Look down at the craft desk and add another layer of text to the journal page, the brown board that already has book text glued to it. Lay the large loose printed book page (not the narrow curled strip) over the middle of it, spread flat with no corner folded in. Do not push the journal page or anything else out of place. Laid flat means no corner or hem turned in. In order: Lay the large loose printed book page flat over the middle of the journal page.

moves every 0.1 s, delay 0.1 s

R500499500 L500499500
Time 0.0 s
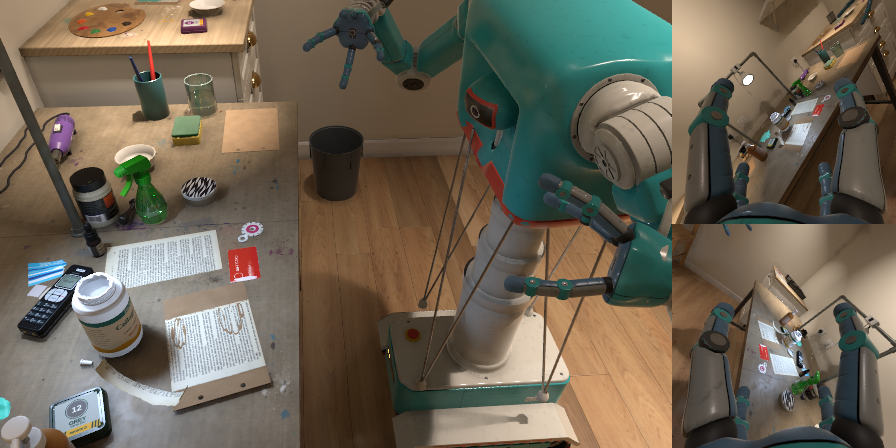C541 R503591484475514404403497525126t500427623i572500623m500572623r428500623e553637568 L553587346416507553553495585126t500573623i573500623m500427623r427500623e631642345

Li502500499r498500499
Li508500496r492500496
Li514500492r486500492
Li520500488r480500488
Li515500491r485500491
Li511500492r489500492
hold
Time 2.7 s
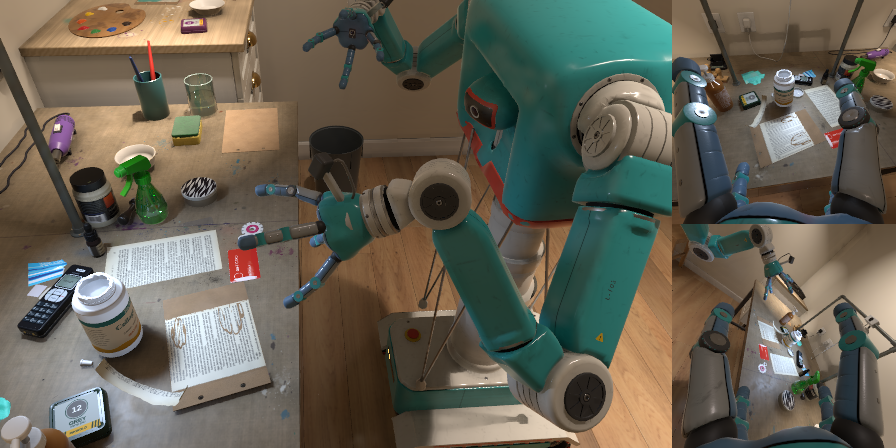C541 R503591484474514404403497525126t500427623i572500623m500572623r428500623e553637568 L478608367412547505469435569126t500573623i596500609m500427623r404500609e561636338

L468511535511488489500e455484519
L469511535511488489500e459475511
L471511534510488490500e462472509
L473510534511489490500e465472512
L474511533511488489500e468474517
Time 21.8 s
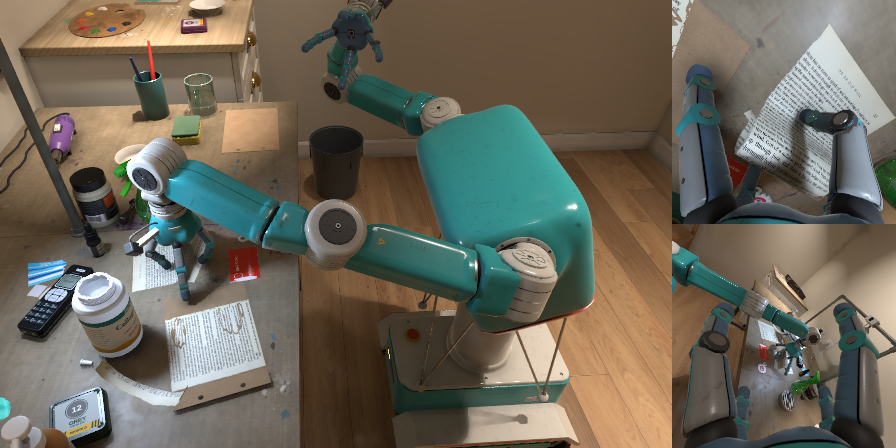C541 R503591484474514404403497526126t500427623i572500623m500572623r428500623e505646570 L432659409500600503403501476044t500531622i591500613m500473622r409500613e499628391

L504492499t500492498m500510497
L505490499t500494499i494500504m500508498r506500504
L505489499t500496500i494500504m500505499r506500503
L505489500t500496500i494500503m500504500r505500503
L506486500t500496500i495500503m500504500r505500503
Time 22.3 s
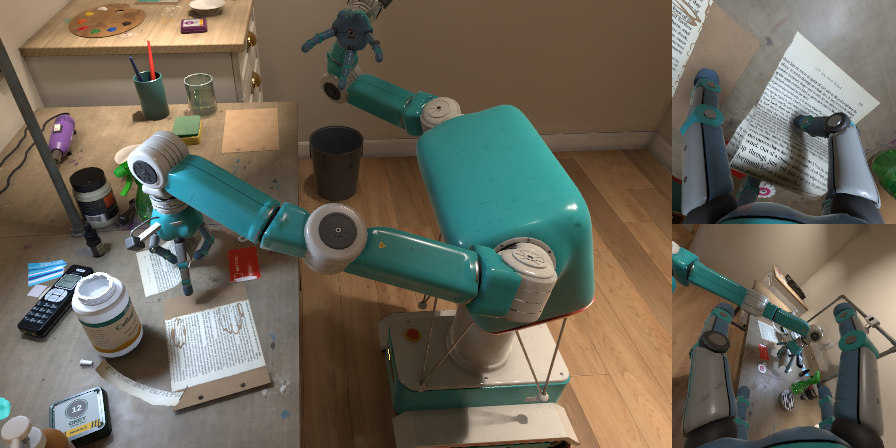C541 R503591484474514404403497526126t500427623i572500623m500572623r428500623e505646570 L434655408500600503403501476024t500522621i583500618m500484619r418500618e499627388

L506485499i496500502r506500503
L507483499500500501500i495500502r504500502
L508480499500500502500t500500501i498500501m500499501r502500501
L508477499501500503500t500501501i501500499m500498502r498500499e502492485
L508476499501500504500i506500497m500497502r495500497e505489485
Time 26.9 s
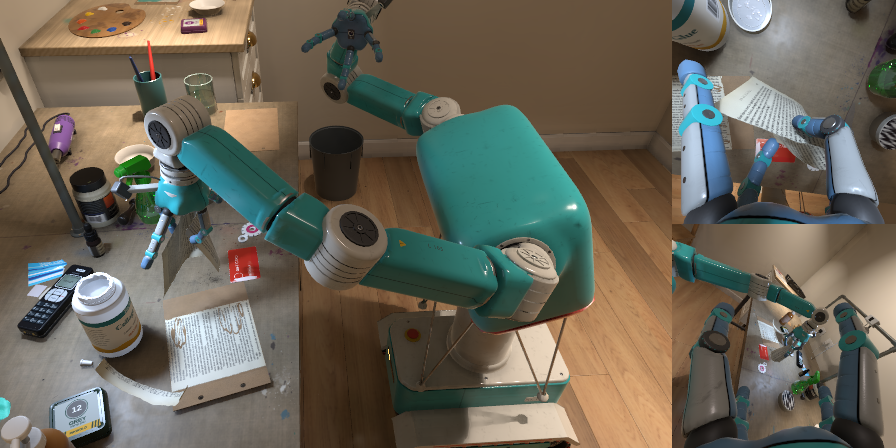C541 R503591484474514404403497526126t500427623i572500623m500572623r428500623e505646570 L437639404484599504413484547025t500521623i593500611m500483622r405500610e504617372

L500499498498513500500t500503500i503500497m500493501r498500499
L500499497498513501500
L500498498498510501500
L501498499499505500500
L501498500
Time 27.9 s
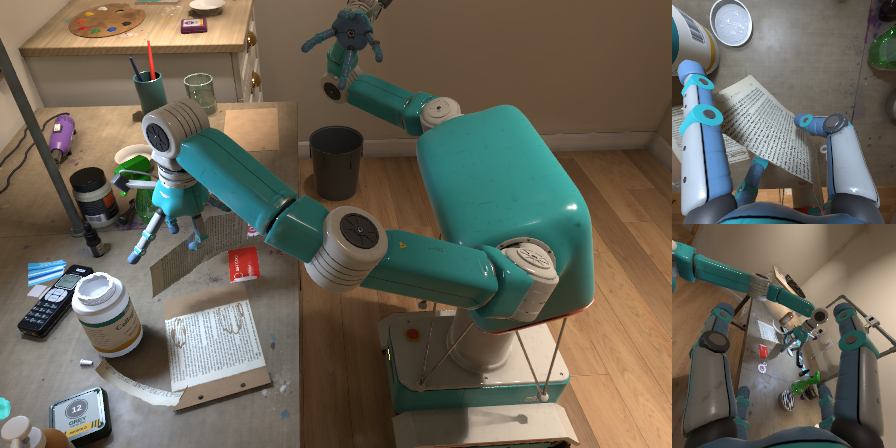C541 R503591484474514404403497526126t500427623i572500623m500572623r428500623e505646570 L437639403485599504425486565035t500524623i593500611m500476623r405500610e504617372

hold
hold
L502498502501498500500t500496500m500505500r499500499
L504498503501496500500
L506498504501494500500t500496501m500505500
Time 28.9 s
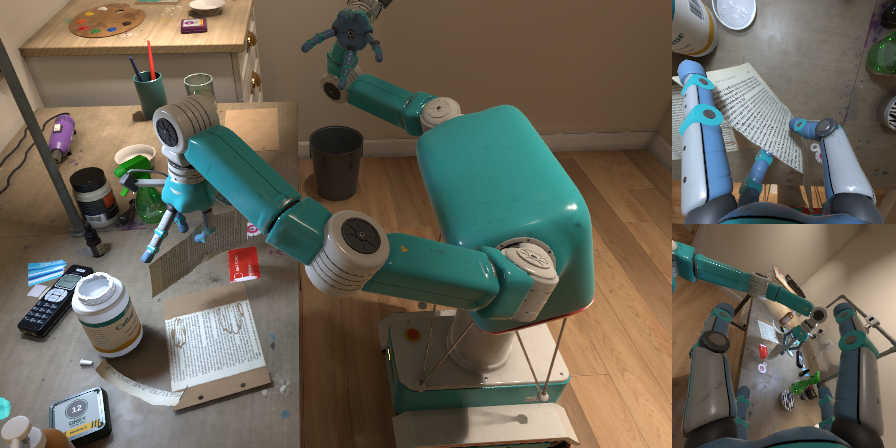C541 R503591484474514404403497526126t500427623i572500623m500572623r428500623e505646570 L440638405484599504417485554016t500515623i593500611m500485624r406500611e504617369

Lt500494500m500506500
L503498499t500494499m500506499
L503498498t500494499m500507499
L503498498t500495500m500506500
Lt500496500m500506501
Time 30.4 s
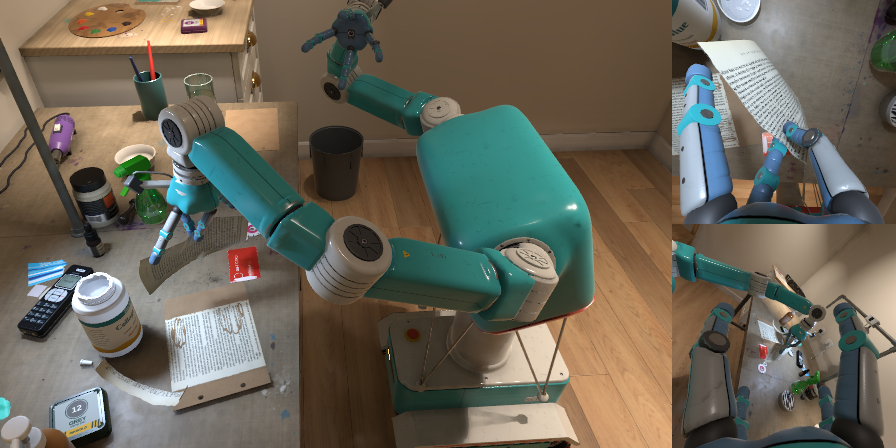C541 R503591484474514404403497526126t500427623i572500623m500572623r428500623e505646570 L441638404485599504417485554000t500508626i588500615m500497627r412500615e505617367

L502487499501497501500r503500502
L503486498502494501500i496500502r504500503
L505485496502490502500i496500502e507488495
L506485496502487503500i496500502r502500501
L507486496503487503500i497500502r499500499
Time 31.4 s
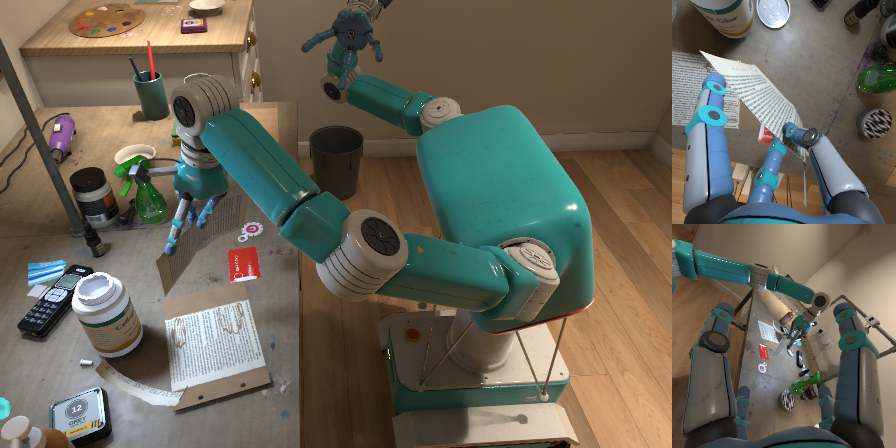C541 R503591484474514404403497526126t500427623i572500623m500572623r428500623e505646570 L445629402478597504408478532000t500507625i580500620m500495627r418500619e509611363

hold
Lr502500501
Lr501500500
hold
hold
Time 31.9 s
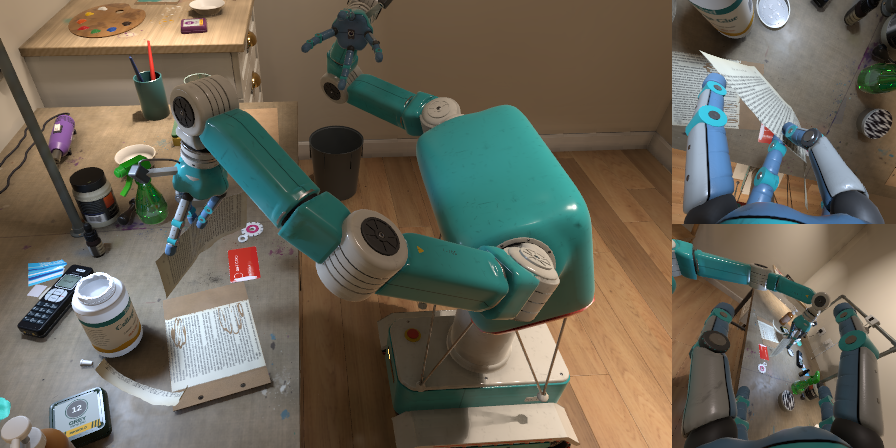C541 R503591484474514404403497526126t500427623i572500623m500572623r428500623e505646570 L445629402478597504408478532000t500507625i580500620m500495627r421500620e509611363

hold
hold
hold
hold
hold
L500498499500498500500
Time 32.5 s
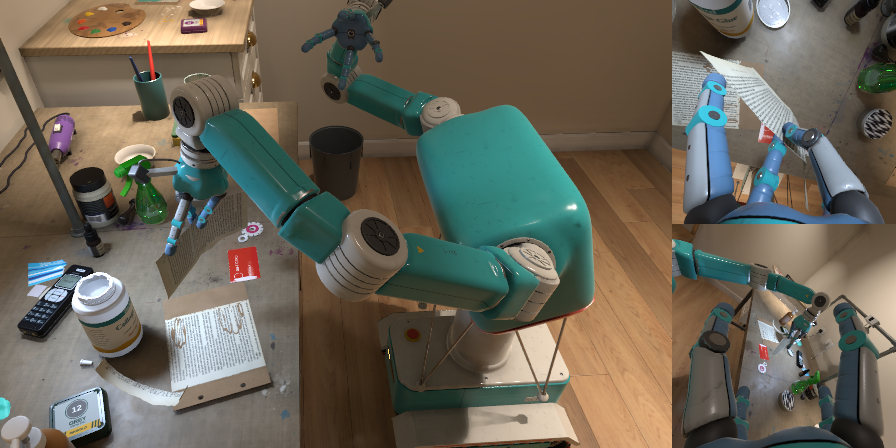C541 R503591484474514404403497526126t500427623i572500623m500572623r428500623e505646570 L445629402478597504408478532000t500507625i580500620m500495627r421500620e509611363

L498497494501492501500
L496495488502487501500
L495495484502484501500
L495495483501483502500
L496496482501482502500
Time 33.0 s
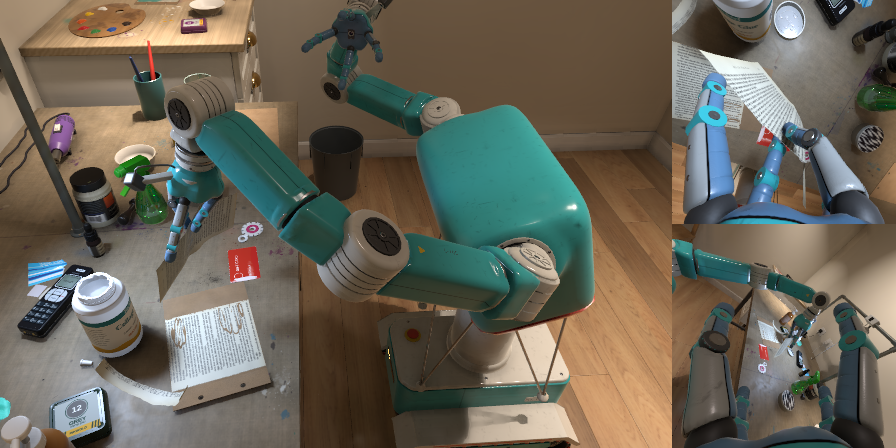C541 R503591484474514404403497526126t500427623i572500623m500572623r428500623e505646570 L442628397476597502404476513000t500507626i580500620m500495627r421500620e509610362

L497496482501482502500
L498498481501483502500
L499498479500484503500
L499499478499484503500
L499498479499484503500
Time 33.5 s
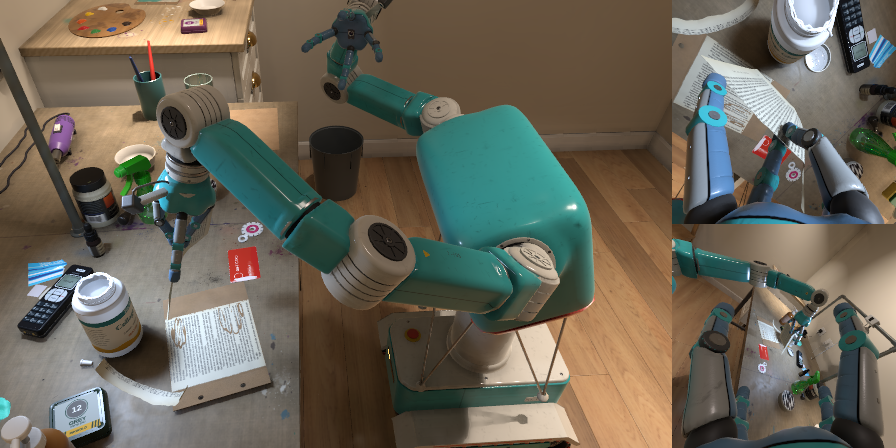C541 R503591484474514404403497526126t500427623i572500623m500572623r428500623e505646570 L441627386473596495406472482000t500507626i580500620m500495627r421500620e511610357

L500498480499484503500
L500499482499485503500
L499501485499487503500
L498504488499490502500
L499507491499491501500
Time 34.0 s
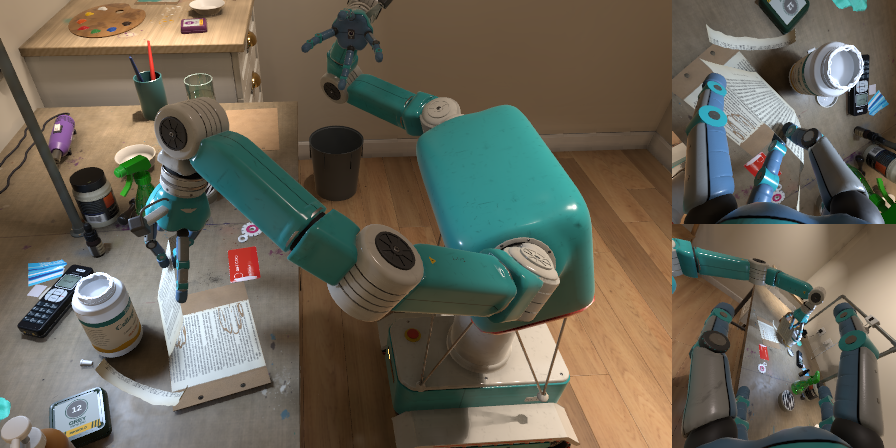C541 R503591484474514404403497526126t500427623i572500623m500572623r428500623e505646570 L440628376470594485415467458000t500507626i580500620m500495627r421500620e512610354

L500510493500492501500
L501513496
L502514497
L504514499500500500500
L506514499500499500500
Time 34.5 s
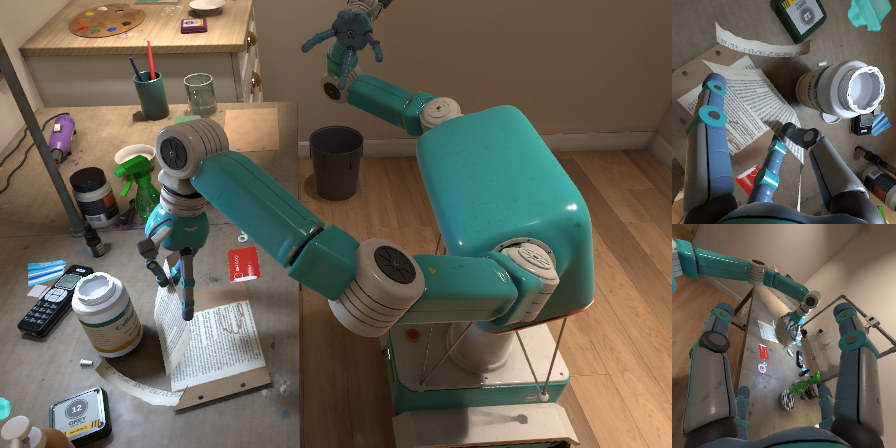C541 R503591484474514404403497526126t500427623i572500623m500572623r428500623e505646570 L440635373471594482420466451000t500507626i580500620m500495627r421500620e513614349

L509514500
L513513501500499500500
L515512501500499500500
L515511501500499500500
L516512500500499500500
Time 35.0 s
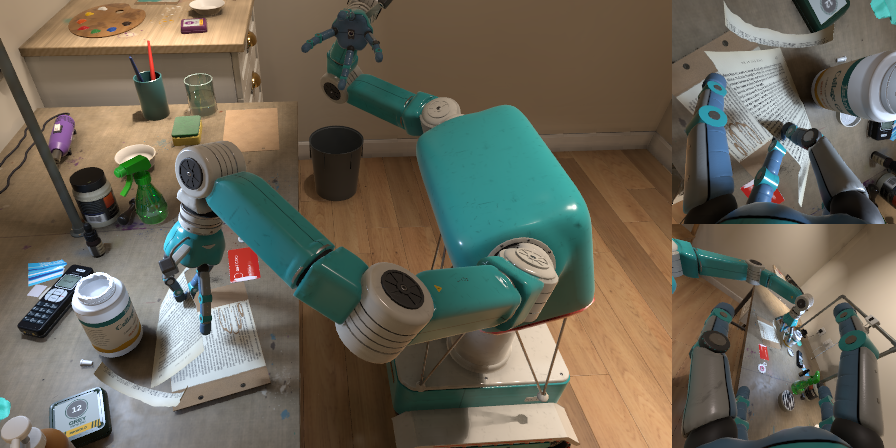C541 R503591484474514404403497526126t500427623i572500623m500572623r428500623e505646570 L445643373471594482421466449000t500507626i580500620m500495627r421500620e516617342

L516512500500499500500
L516510499501499499500
L515509499501499499500
L514508499501498499500
L513508499501498498500e506500493
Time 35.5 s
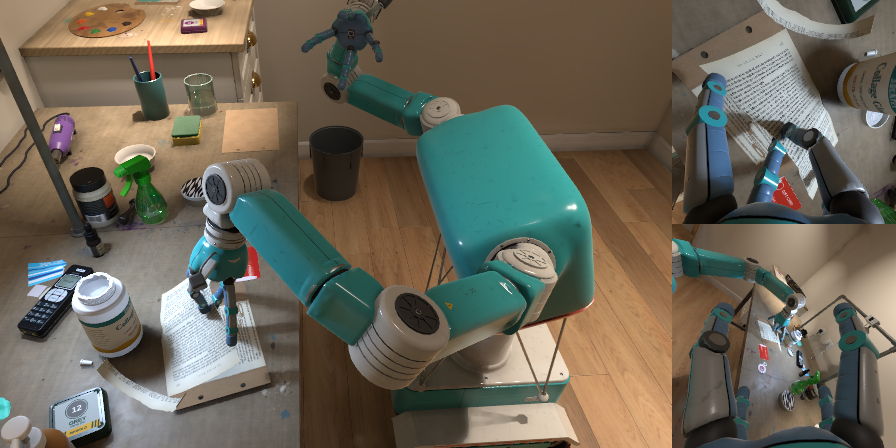C541 R503591484474514404403497526126t500427623i572500623m500572623r428500623e505646570 L453649373472594482422467448000t500507626i580500620m500495627r421500620e520619336

L511507498502499497500
L510506498502499497500
L509506498502499497500
L507504499502499496500
L504501499
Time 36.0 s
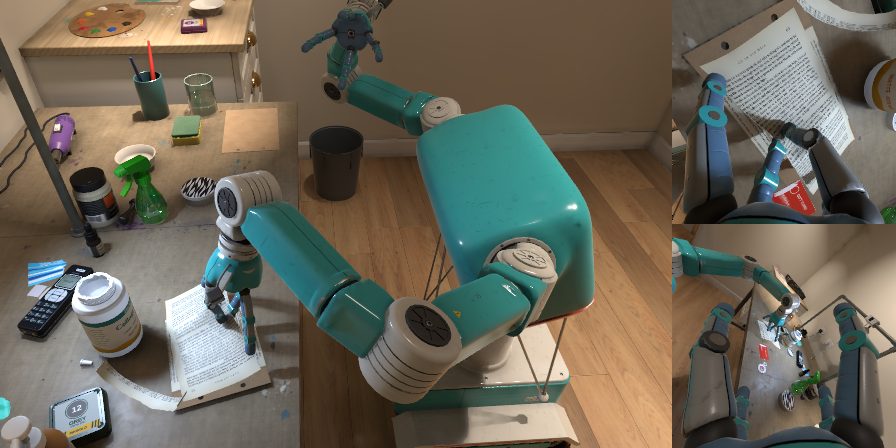C541 R503592484474514404403497526126t500427623i572500623m500572623r428500623e505646570 L459654372478596484421472445000t500507626i580500620m500495627r421500620e522620333

L502499499501499499500
hold
L501498500
hold
hold
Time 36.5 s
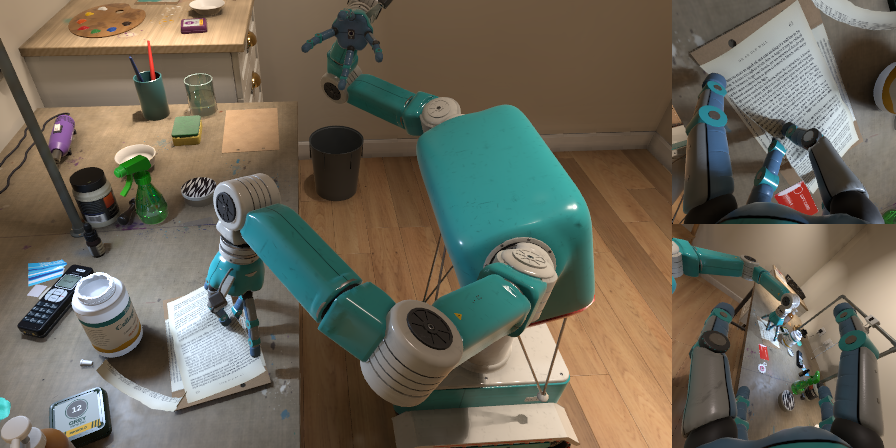C541 R503591484474514404403497526126t500427623i572500623m500572623r428500623e505646570 L459654372480597485422475443000t500507626i580500620m500495627r421500620e522620333

hold
L500501500501501499500t500491495i502500499m500512494r498500499
L500503500t500505498i508500495m500497499r493500496
L501503500502502498500t500521499i514500491m500478499r485500490
L501501500502502497500t500523498i514500490m500473497r486500491
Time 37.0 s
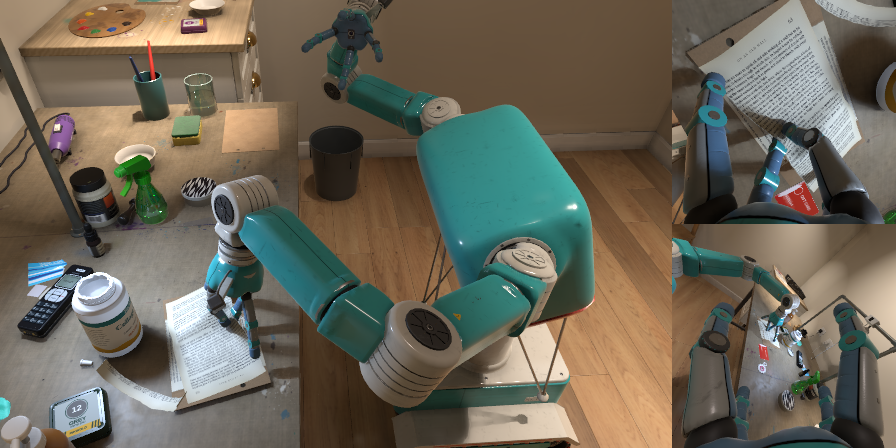C541 R503591484474514404403497526126t500427623i572500623m500572623r428500623e505646570 L459655372481597486421476444000t500509624i583500618m500496627r418500618e522621332

L500500499502501497500t500520499m500470498r489500492
L500500500502501497500i505500495m500484497r494500495
L501500500502501497500
L501500500502501497500t500501500
L500499500502500497500
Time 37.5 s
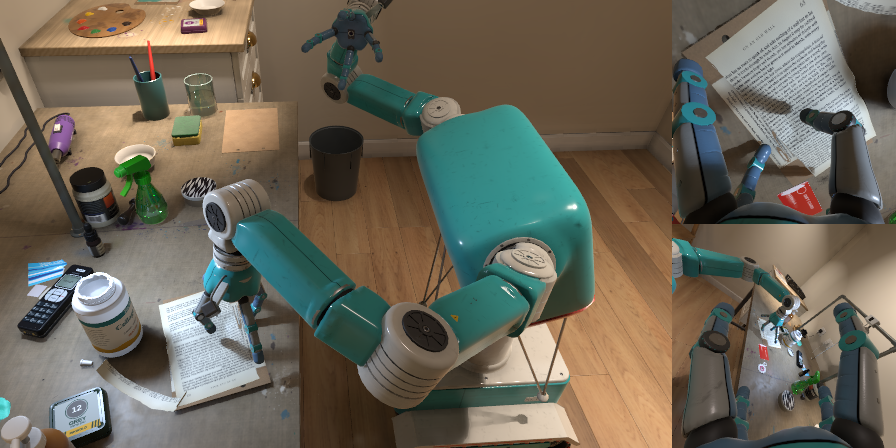C541 R503591484474514404403497526126t500427623i572500623m500572623r428500623e505646570 L459656372486599491418483445050t500532623i595500609m500469623r404500609e521622333

L500499500502500497500i501500500
hold
hold
hold
hold
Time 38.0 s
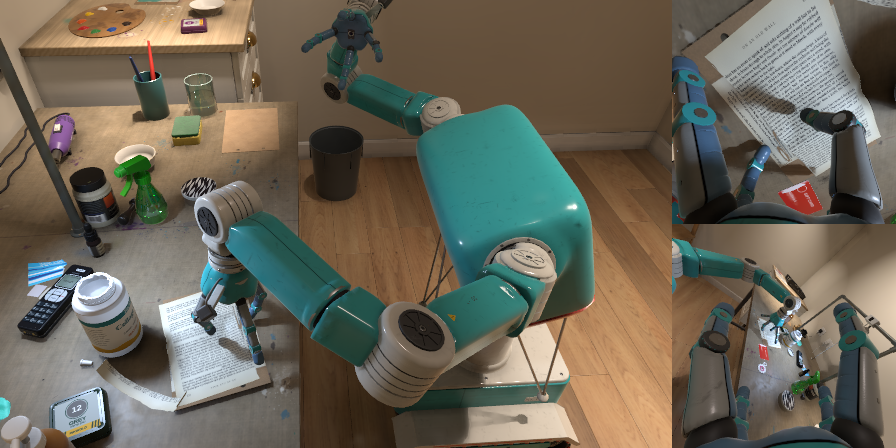C541 R503591484474514404403497526126t500427623i572500623m500572623r428500623e505646570 L459656372489599493417487445051t500532623i596500608m500468623r404500608e520622333

hold
hold
hold
L501488500t500508500m500492500
L502477501500501500500t500516500m500483500
L506468504500503503500t500523500m500476500
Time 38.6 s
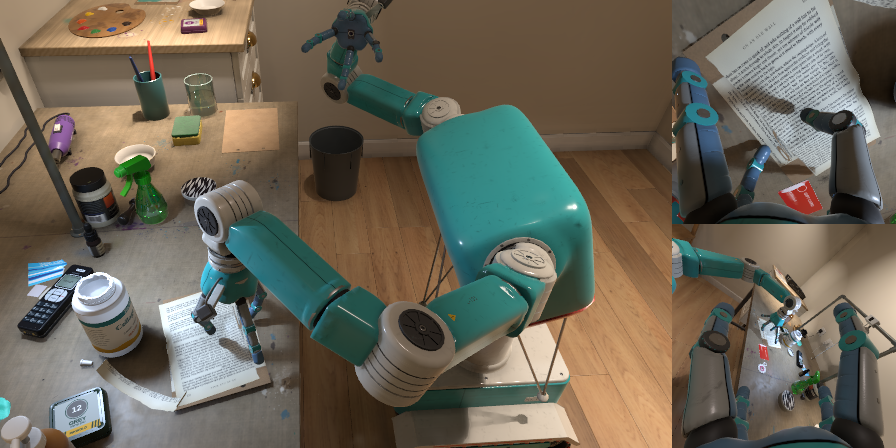C541 R503591484474514404403497526126t500427623i572500623m500572623r428500623e505646570 L459653372489599493417487445057t500536624i596500609m500465623r404500608e520620334

L509464506499504506500t500526500m500472500
L515459509499505508500t500525500m500473500
L518459513499505509500m500481499e514480499
L523461515499505509500t500509499e517475500
L525464517499505508500t500504499
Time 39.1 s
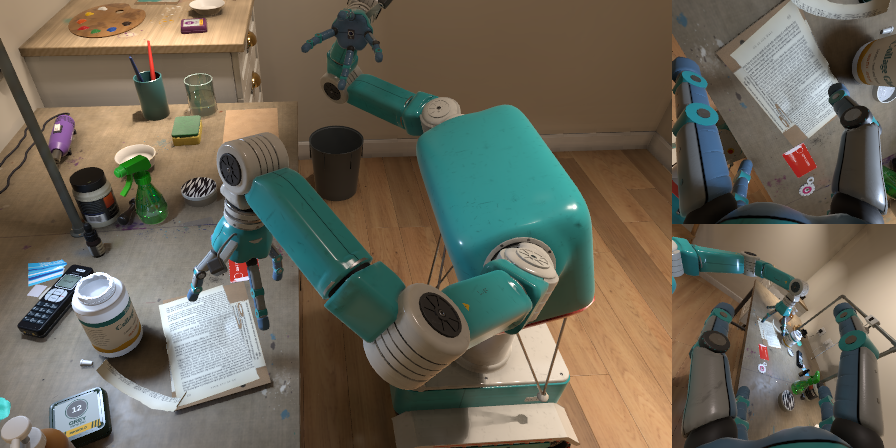C541 R503591484474514404403497526126t500427623i572500623m500572623r428500623e505646570 L465634377476597493415476452126t500571624i596500609m500429623r404500608e526611334

L524470517499505507500
L521477515499504505500t500501500e509487502
L513486509500502503500e508490501
hold
L501499500500500500500
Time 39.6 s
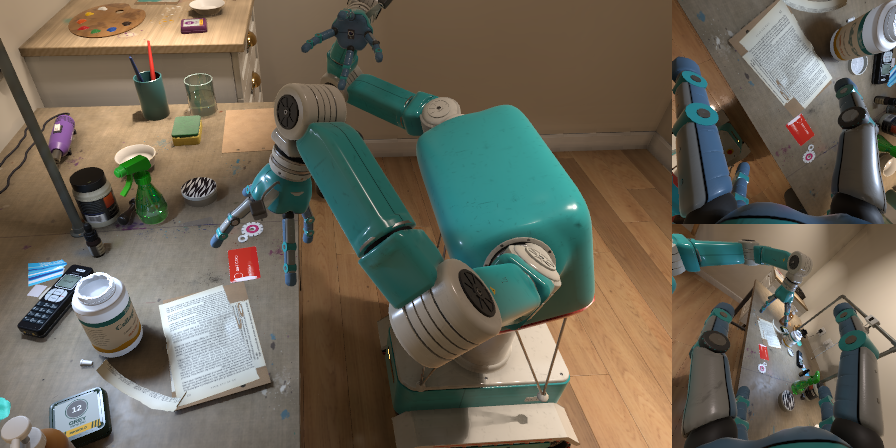C541 R503591484474514404403497526126t500427623i572500623m500572623r428500623e505646570 L475622384466594494415467458126t500573623i596500609m500428623r404500608e531605335

hold
hold
hold
hold
hold
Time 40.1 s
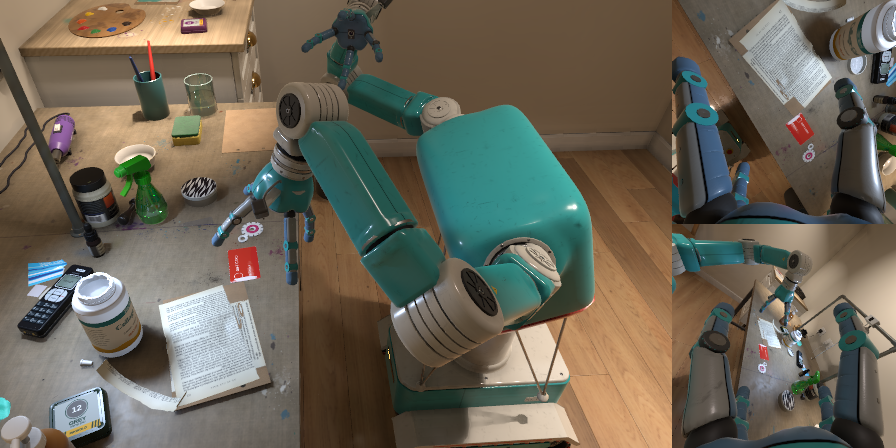C541 R503591484474514404403497526126t500427623i572500623m500572623r428500623e505646570 L475622384467594493415467458126t500573623i596500609m500428623r404500608e531605335

hold
hold
hold
hold
hold
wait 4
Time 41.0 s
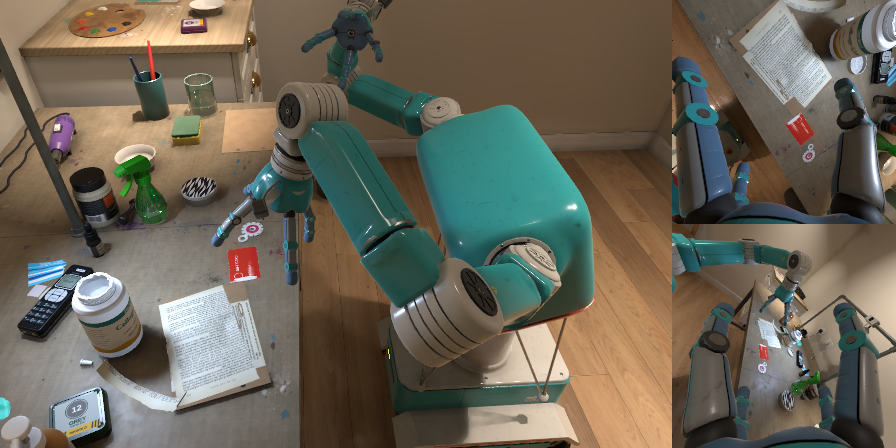C541 R503591484474514404403497526126t500427623i572500623m500572623r428500623e505646570 L475623384467594493415467458126t500573623i596500609m500428623r404500608e531605335

done
